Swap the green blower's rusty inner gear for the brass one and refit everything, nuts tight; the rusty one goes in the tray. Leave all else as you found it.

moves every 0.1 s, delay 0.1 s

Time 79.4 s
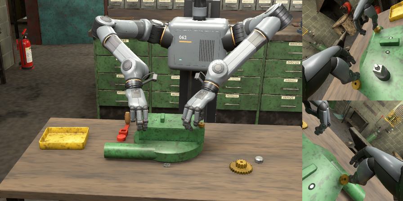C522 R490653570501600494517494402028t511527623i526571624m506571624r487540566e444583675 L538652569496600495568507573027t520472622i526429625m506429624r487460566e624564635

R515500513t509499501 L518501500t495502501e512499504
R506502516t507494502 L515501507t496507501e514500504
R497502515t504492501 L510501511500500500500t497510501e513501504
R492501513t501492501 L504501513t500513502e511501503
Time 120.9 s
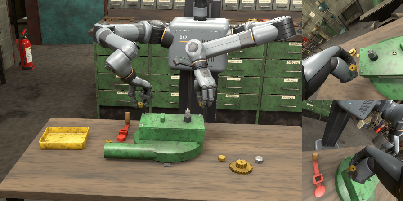C522 R483648608500600501591500542016t516532622i525564624m506564625r486543556e441590677 L549644603500600500476500597017t516468623i525435624m506435624r487458557e633576634

R472521504500540500500e479495539 L502508488500549500500
R472521505500539500500 L505508490500549501500
R472520506499539500500t505532486m500481491 L512509499501549501500e541503526
R473520506499539500500 L519510507500548501500e535498528
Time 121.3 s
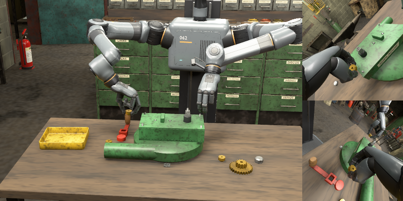C522 R471658609500600501599500483016t516531622i525564624m506564625r486543556e432588694 L552648600501600501547499588017t516468623i525435624m506435624r487458557e650579643

R475518505499536500500 L521512514500544501500
R477517505500533500500 L520514518500540501500
R477517504500531500500 L519518520500538501500
R477518504500531500500 L518524523501537500500
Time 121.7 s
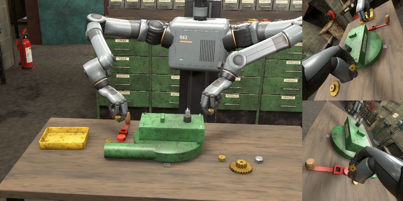C522 R460665611500600501577500436017t516531623i525564624m506564625r486543556e429586706 L560654607501600499590499543017t516468623i525435624m506435624r487458557e660577653

R478519504499530500500 L517529524501536500500
R482521503499526500500 L515534520501536500500
R486523502500521500500 L514537516501536499500e498524489
R491523501500514500500 L509537511501530500500
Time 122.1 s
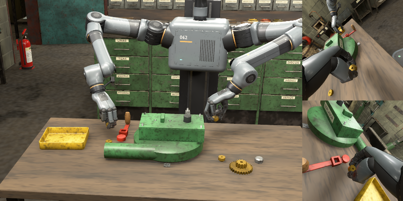C522 R452674613501600501546500411017t516531623i525564624m506564625r486543556e428585711 L567668616501600499599499490017t516468623i525435624m506435624r487458557e660583651

R496520501500507500500 L505535506501518500500
R499515501 L502527502500508500500
R499509501 L501517501
R500506500 L501510501499501500500
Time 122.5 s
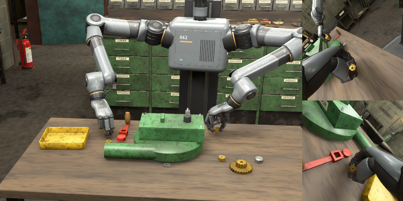C522 R451681613501600501541500409017t516531623i525564624m506564625r486543556e428588710 L568680618501600500596500473017t516468623i525435624m506435624r487458557e658590647

R500505500 L500507501t507467485i499518493r500499499
R500504500 L500505500500500500500
R500502500
L500500500
